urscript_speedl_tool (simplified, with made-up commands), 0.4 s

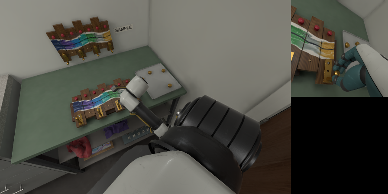R -54 584 442, 0 100 2, -8 -2 100, 8, tips 15 33 125, 24 56 125, 7 56 125, -10 43 56, -22 42 51. Base. Head -48 54. Camera 685, 0 81 59, 100 0 0

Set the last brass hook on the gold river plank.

speedl(in_tool([0.000, 0.002, 0.004, 0.00, 0.00, 0.00]), a=5)
rq_move(255)
set_thumb([0.000, 0.000, 0.000])
set_index([0.000, 0.000, 0.000])
set_middle([0.000, 0.000, 0.000])
set_ring([0.000, 0.000, 0.000])
set_little([0.000, 0.000, 0.000])
set_base([0.000, 0.000, 0.000])
set_head([0.00, 0.00])
